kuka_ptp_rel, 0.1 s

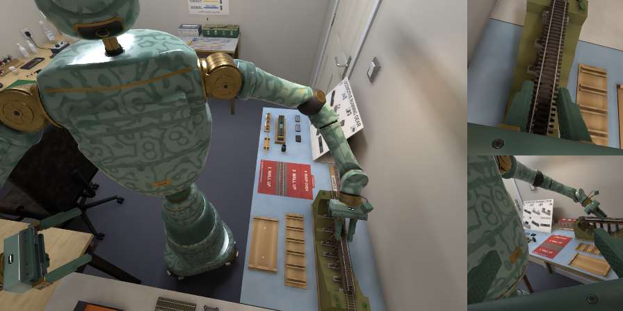R joints 24 51 -25 108 -69 94 -102, 322 -155 1258, -32 95 -7, 95 31 -5, 110. L joints 4 70 -34 65 -45 35 -96, 406 559 963, 65 -29 -71, -40 -92 0, 28. Torso joints 525. Base. Camera 580 146 1726, -63 14 -76, 25 97 -3

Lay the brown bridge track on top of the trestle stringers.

R: PTP_REL {A1 0.05, A2 -0.04, A3 -0.03, A4 -0.02, A5 -0.03, A6 -0.01, A7 0.03}
L: PTP_REL {A1 0.27, A2 -0.19, A3 -0.12, A4 -0.31, A5 -0.18, A6 0.17, A7 -0.06}
L: GRIP(0.0)
